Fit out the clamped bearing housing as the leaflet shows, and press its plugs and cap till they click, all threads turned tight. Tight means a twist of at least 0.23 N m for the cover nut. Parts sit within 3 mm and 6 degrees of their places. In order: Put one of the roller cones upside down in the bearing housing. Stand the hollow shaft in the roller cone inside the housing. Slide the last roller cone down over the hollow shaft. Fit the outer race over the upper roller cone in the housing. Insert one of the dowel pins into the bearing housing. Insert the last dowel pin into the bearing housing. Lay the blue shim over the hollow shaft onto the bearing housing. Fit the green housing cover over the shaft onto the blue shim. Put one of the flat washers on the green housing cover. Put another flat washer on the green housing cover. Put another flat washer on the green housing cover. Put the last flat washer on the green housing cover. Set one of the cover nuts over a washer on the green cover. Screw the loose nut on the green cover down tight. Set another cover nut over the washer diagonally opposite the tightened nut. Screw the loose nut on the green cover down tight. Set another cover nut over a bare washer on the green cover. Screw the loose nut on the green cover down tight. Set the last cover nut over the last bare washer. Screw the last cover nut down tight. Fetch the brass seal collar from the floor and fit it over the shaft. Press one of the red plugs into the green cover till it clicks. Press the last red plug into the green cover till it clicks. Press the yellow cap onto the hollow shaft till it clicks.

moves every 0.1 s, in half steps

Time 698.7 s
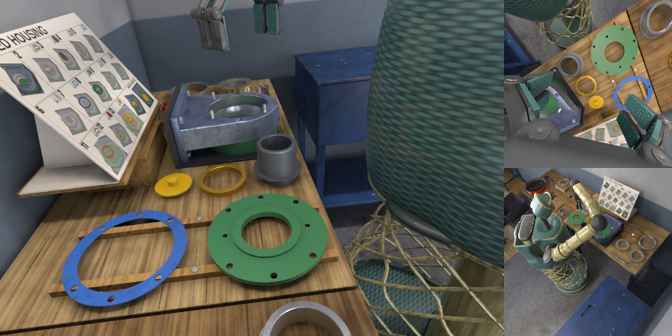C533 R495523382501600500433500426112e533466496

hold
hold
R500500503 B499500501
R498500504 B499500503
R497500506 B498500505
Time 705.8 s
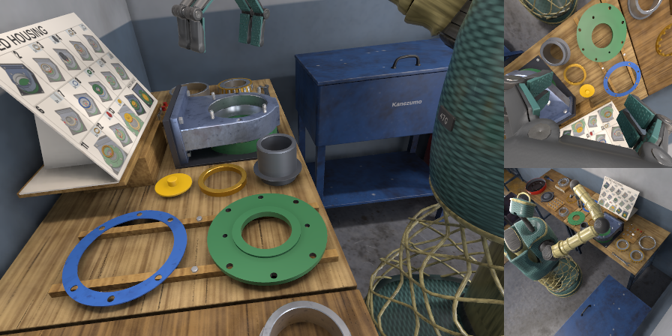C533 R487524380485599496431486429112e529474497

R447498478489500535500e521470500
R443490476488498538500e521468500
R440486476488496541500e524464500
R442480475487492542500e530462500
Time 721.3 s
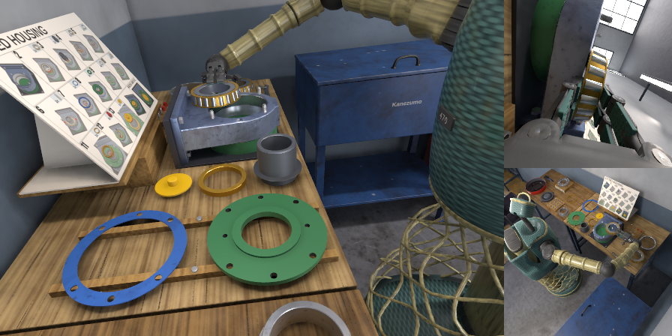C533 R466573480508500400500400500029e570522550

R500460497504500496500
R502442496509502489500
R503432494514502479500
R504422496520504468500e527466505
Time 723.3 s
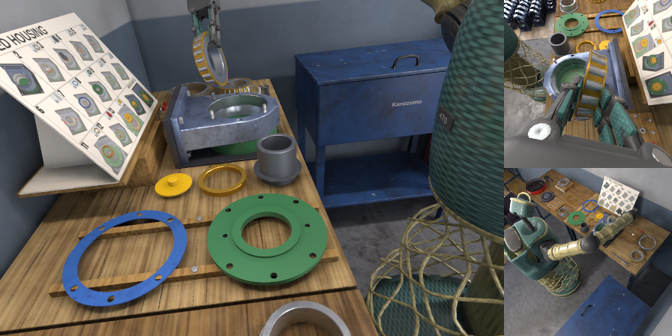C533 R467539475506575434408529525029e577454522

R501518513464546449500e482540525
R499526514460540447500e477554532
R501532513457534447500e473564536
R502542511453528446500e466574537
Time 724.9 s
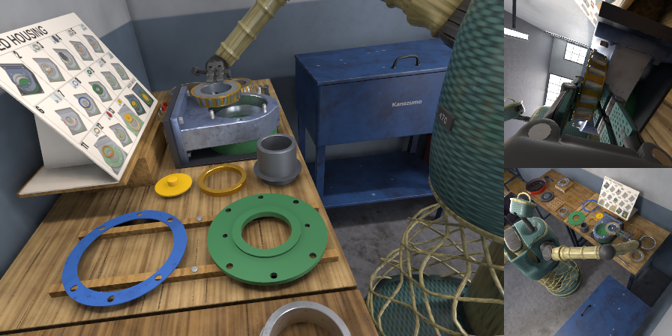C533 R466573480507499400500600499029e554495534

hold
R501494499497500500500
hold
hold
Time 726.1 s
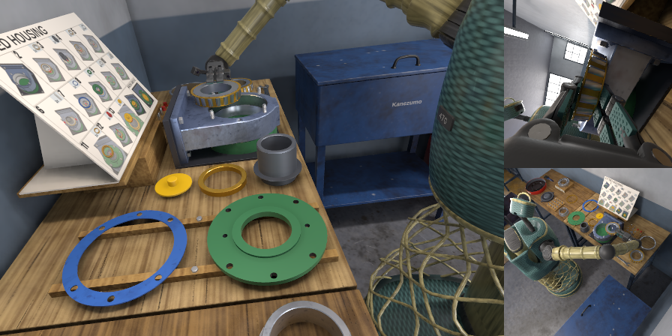C533 R466573480508499400499600499032e554495534

hold
hold
R501502504
R499500520503500497500
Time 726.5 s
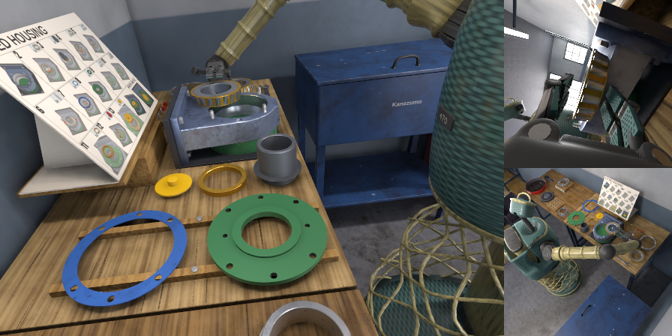C533 R466573480508499400499600499060e554495534

R498496537
R496492549504498502500
R498488548508496509500
R500478527518494519500
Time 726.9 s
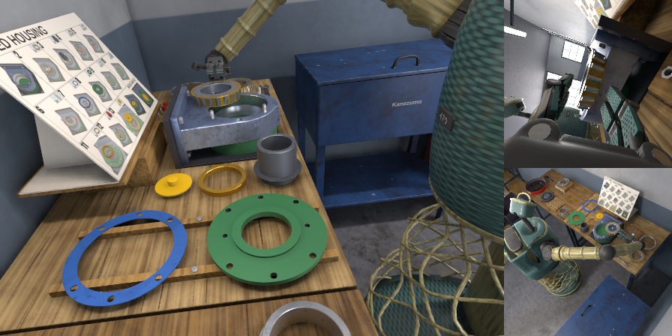C533 R466572490509503400497600503060e554495534

R505468506526494528500
R507456496536490540500
R507452493545486549500
R509448492550480555500e553408481
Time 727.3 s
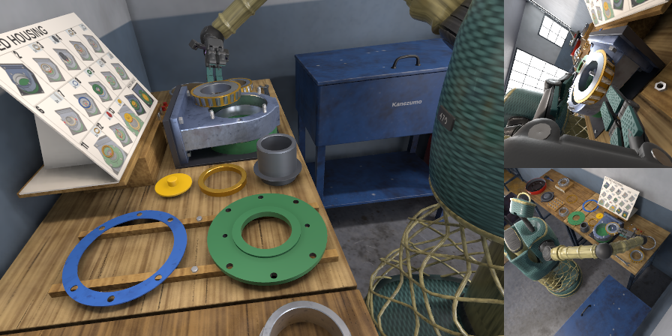C533 R467564491511531405469591526060e561481532

R512452489551474559500
R516462485548462559500
R518476478544452554500
R517484474543446550500e525440469
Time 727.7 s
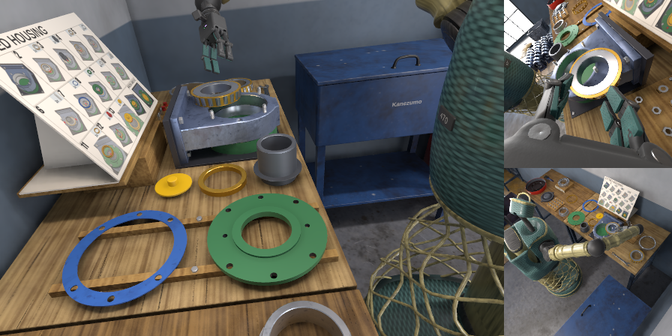C533 R470556488512566426426555538060e571464527

R520486474542444549500
R521488475540444550500
R520490474540442547500
R518496470541438539500e524448461
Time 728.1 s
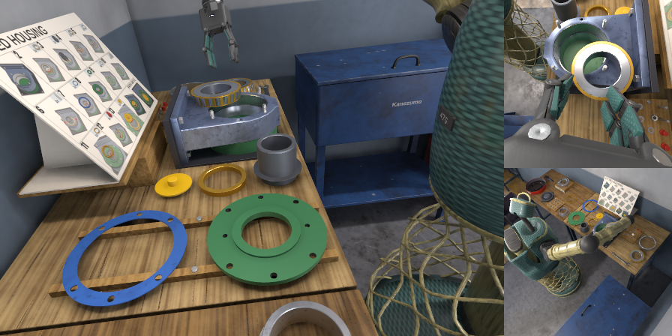C533 R474554483509587451403519515060e578451520

R517506468540434531500e512454457
R514514468540436523500e497456449
R513516472537440517500
R511514476531450513500
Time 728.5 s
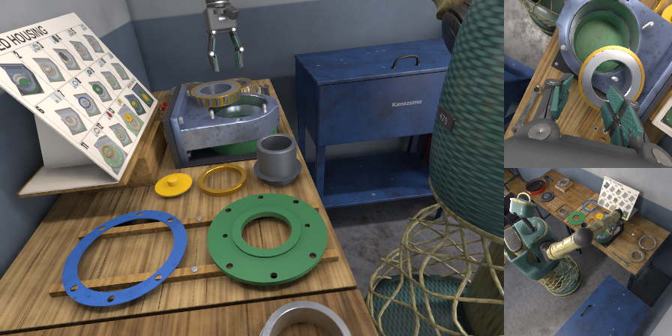C533 R478556476503599486407498464060e579442510

R508512482524462508500
R505508487517474506500
R503504492511484503500
hold
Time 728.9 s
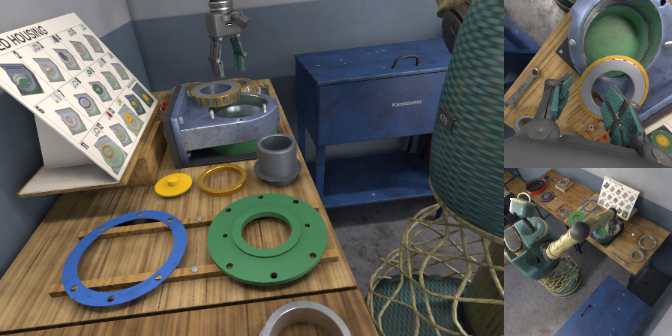C533 R479558473500600500417500444060e577437503

R501500499
hold
hold
R501512499e495508510
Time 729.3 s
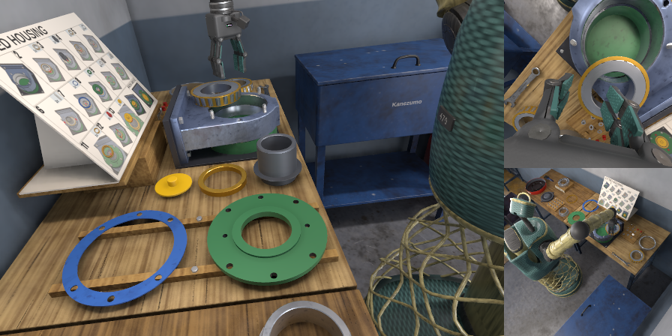C533 R479559473500600500417500444060e577437502

R504526499
R503540500
R501542499
R501538499500498500500
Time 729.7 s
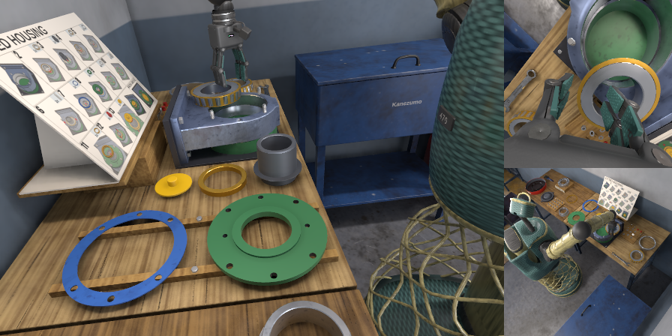C533 R480566473500600500417500444060e574439503

R501530499
R500518500
R500506500500500500460
R501498499500500500460
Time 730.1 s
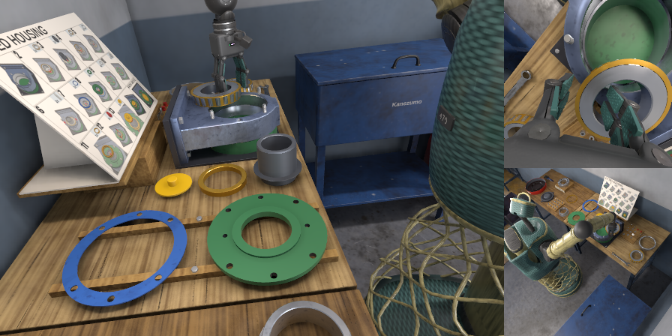C533 R480571473500600500418500443056e571440503

R501498499500500500460
R500500500500500500465
hold
hold
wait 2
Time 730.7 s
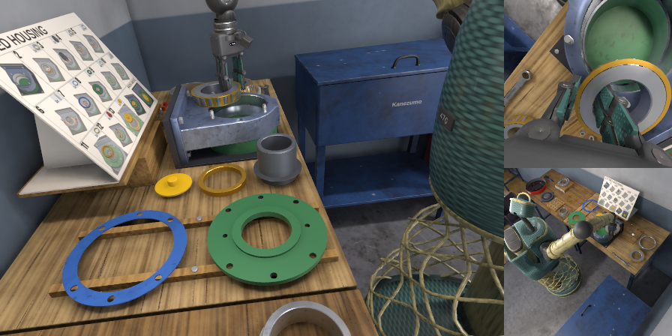C533 R480570473499600500418499443035e572440503

R500482500e508498503
R500466497e517494504
R502454493501490499500
R503450486503476500500
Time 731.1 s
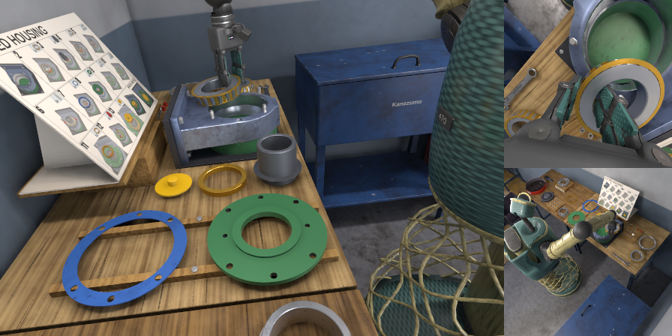C533 R480565473503600502421504439035e573439503

R505446479506460497500
R504452475507448496500e508498503
R506460468509438495500e500502503
R507468464512430495500e499498496
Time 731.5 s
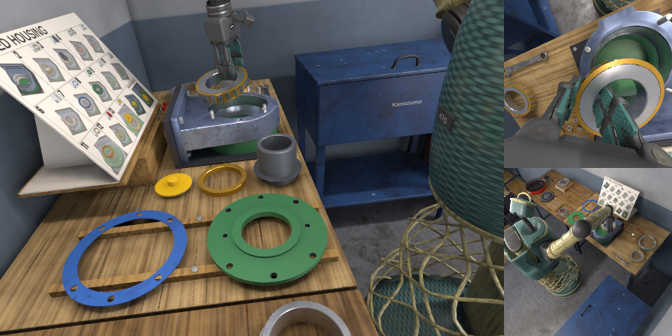C533 R481558467507599513454514412035e573438501

R509474462511432498500
R509480465510438499500
R507484475508448500500
R504488483506460500500e505502509
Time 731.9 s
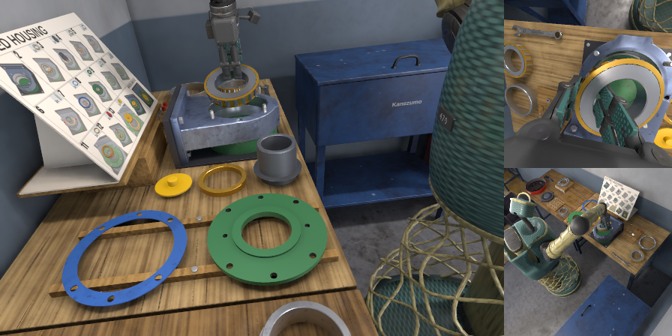C533 R483556461501597525497525403035e572436496

R505490487500474500500e505508514
R505492490496484501500e508506512
Re505504509
R502488493494498500500
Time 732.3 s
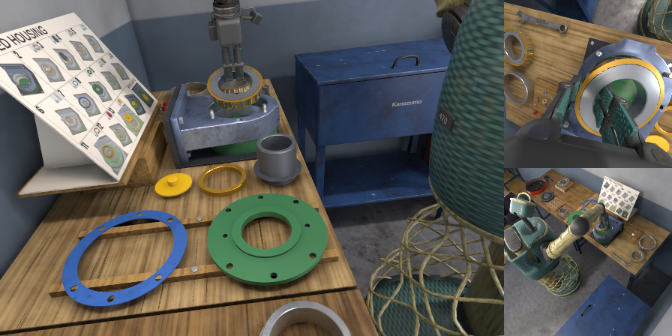C533 R483556460498596526507526404035e572436497

hold
hold
R501492499
hold
R503490497
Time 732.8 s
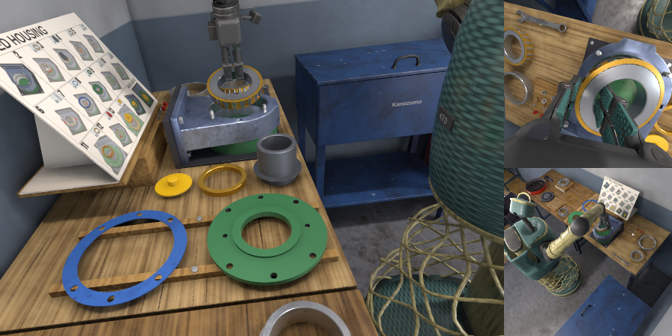C533 R483556460498597526507526404035e572436497

hold
R503490497
hold
hold
R502504496493498501500
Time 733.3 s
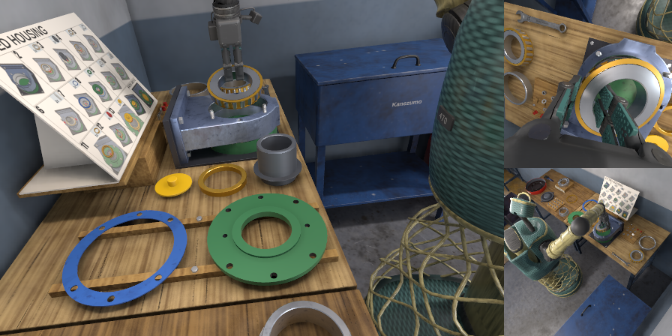C533 R483556460498597526507526404035e572436497

R503520494e488514505
R502534496e479516500
R502536496e474520502
R503536497e476522506
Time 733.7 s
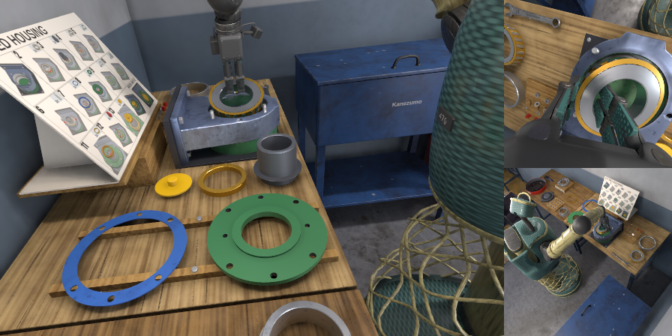C533 R483565460497597525508525404035e568438496

R503534497e477522507
R503524497e483518508
R502514496e491514508
R503506497e494514508
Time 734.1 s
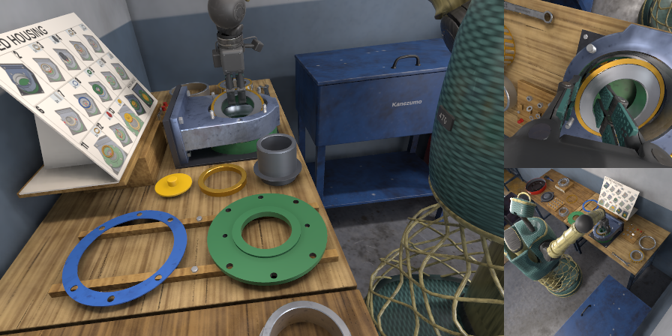C533 R483573460497597525508525404035e563440495

R503502497e495514510
R503496497e500512511
R501500499499500501515e502508511
R501500499499500501500e504508513
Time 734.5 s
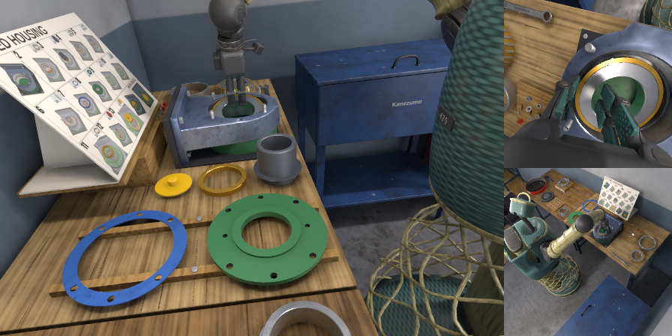C533 R483574460497596526508526404040e562440495

Re505508514
hold
hold
hold
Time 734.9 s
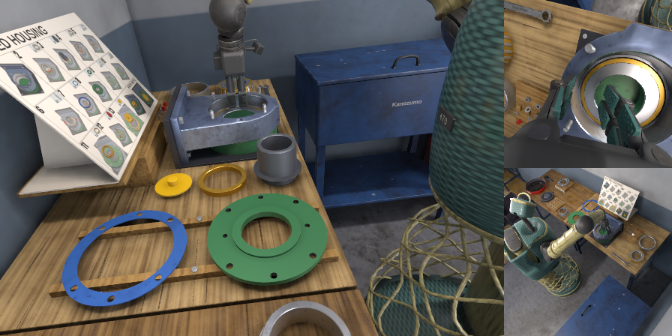C533 R483574460497597525508525404050e562441496

hold
hold
hold
hold
hold
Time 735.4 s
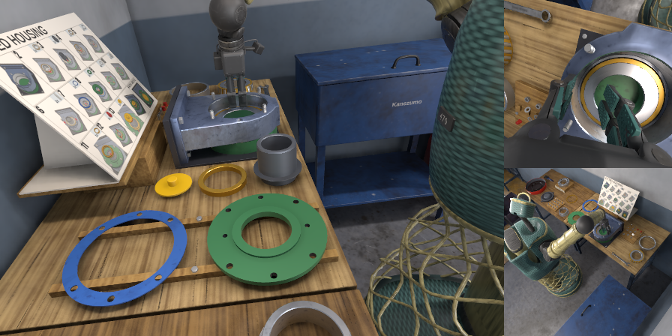C533 R483574460497597525508525403050e562441497

R500480500
R500460497500500500490
R506454486e524484502
R514458468497500500500e521486500
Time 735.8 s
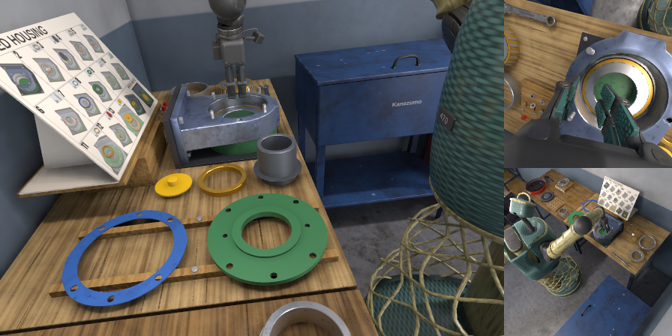C533 R484568458497597525508525403040e566439497

R525466439492500500500e517486495
R536472410487500498500e512486489
R546484393486500497500e501488480
R548496383485500498500e493490474
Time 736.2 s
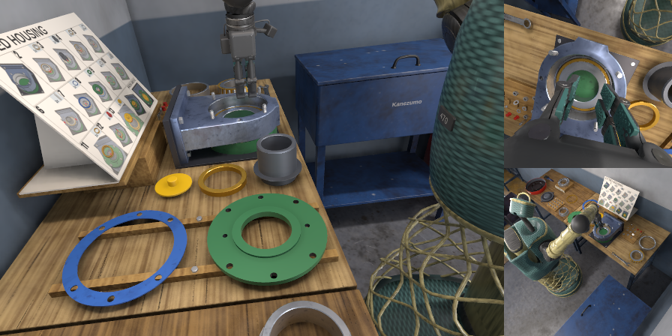C533 R493562438498599516508516402040e568436494

R549506382485500498500e484490468
R547512386485500498500e477494466
R546520387485500498500e470498468
R541528397483500496500
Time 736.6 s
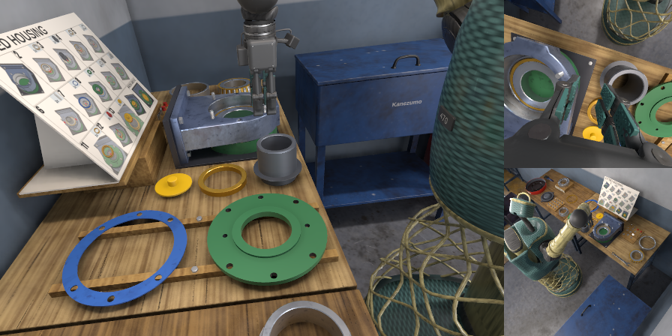C533 R503565414499600506508506400040e564434486

R530528426486500497500
R522524453490500498500
R511514476
hold
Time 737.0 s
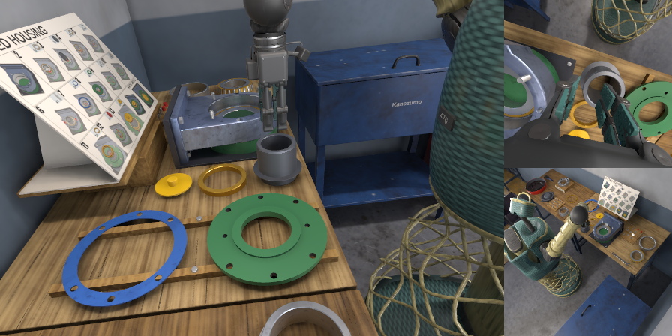C533 R506569405500600500508500400040e559434481

hold
R500500500
R500504500
R500518500
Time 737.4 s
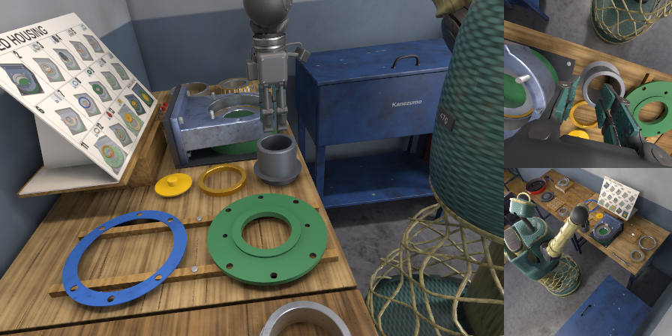C533 R506570405500600500508500400040e559434481

R500534500e479510492
R500546500e471514486
R500550500e468512480
R500548500e471510478
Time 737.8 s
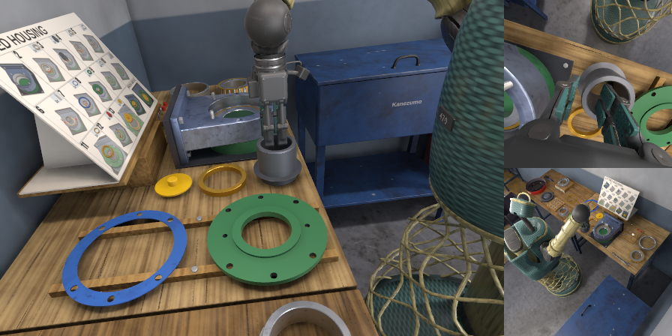C533 R506579405500600500508500400040e553437478

R500538500e475510482
R500522500e485506489
R500506500500500500460
hold
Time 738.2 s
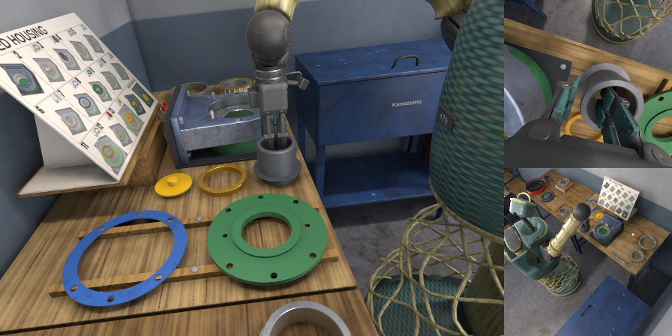C533 R506584405500600500508500400032e550438475

hold
hold
hold
hold
R499480501
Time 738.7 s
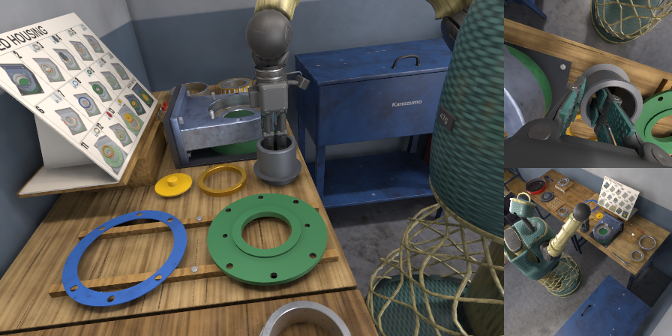C533 R506583405500600500508500400020e550438475

R497458506
R495424513e552486548
R492396521e569488575
R484378536494502503500e576496583
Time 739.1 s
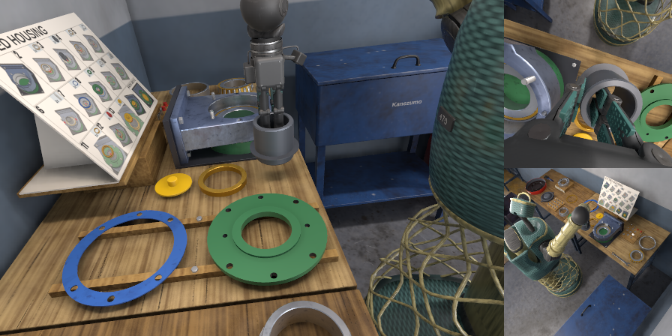C533 R505568409501600502509502400020e558435482

R478386547
R472402558
R469420569496500501500
R464436582493500501500e545532578
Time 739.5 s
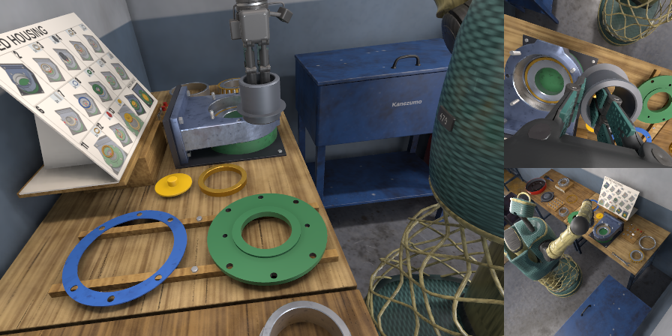C533 R498551423500600501508501400020e572435496

R461452590e536540578
R459470594e528540569
R458482593
R458498590494500500500
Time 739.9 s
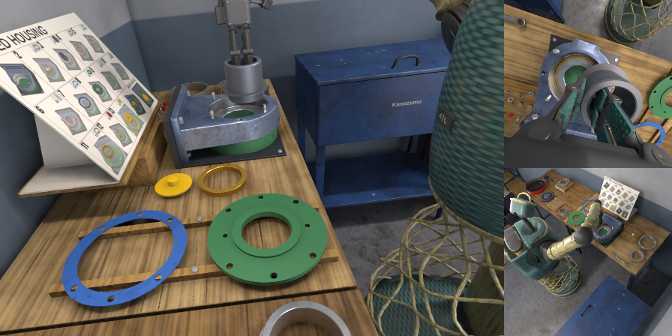C533 R489548443500600499508499400020e577443510

R462510586e508546556
R472516567e504542545
R483512543494500503500e503528530
R492498515
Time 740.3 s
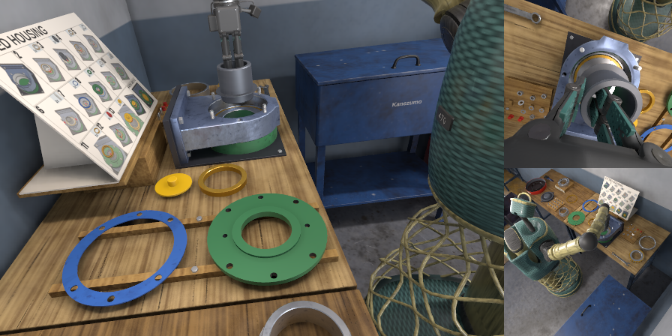C533 R484553456501600498508498400020e577450518

R500486500496500501500
hold
hold
R499488499494500500500
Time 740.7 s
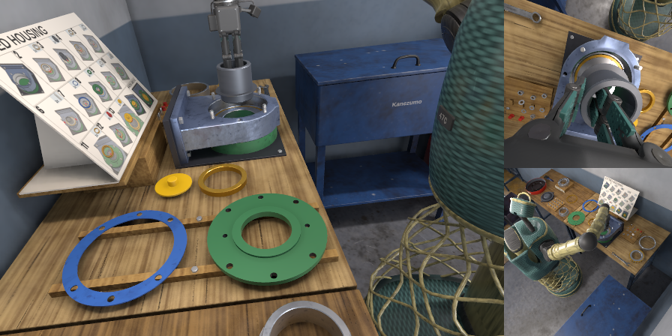C533 R484553457500600498508498400020e578450518

R500488497
R502496496494500500500
R502514496
R500530497494500500500
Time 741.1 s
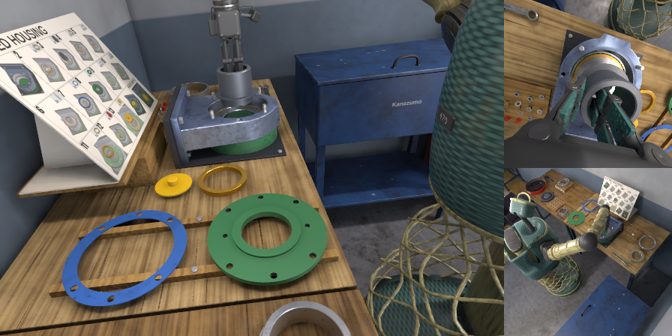C533 R484557456500600497508497400020e576451518

R500540497e480518502
R500536497e480518502
R503528497e483520505
R503518497e490516507
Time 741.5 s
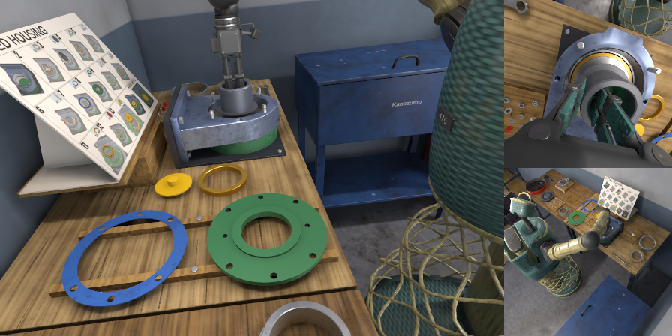C533 R483567456501600497508496400020e572453518

R503514497e490518507
R501512499e491514505
R501512499e493512504
R501504499e495514507
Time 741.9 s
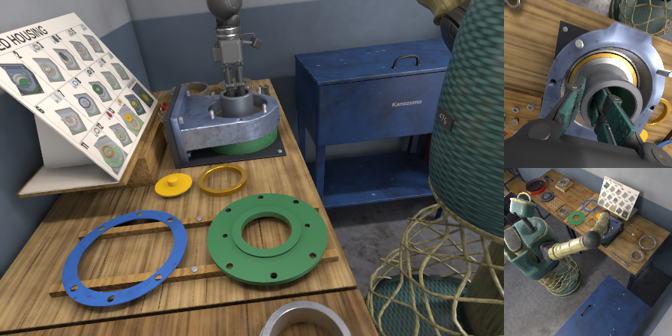C533 R483572456501600496508496400020e569455518

R503496500e500510506
R503502500499500501516e502508509
Re501510510
R501502499497500500500
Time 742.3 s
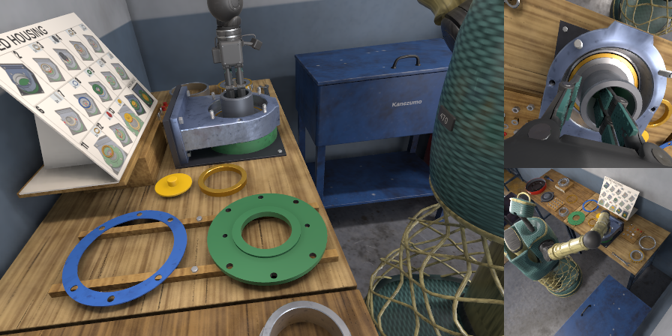C533 R483572456500600497508497400037e569455518

hold
hold
R501498499
hold
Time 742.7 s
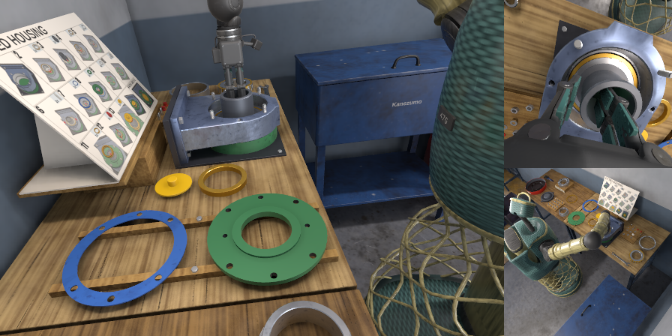C533 R484572456500600496508496400036e569456519

hold
hold
R500480500
R500458500
R501446504
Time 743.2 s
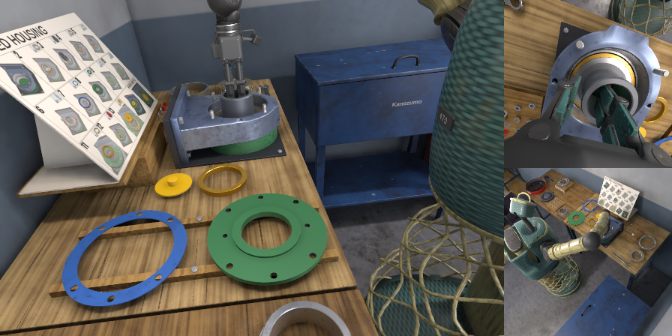C533 R483568456500600496508496400036e571454519

R501448513500500500520e528494510
R497458544e534506523
R492472578501502499500e538518536
R493490604e539530546
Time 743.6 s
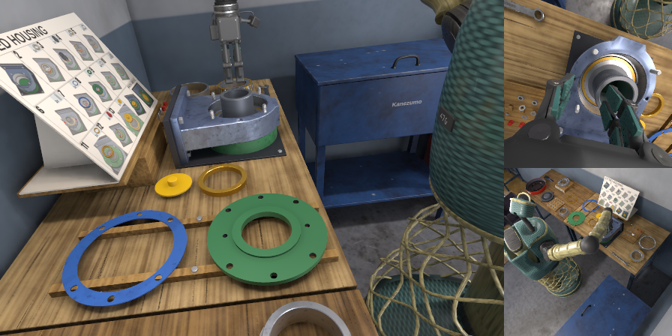C533 R483560463500600496508496400057e579455524

R491504620e539536548
R489516627503500500500e535540547
R490522626e531542542
R490528623e525542539
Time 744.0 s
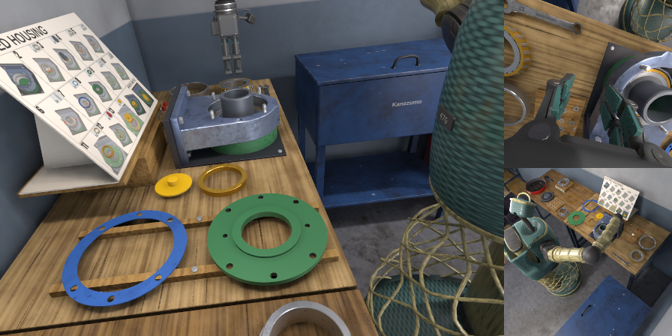C533 R481561489500600496508496400056e586464534

R490530623503500500500e521542535
R489534621e516542532
R489536621e513542529
R489536621504500502500e507540526
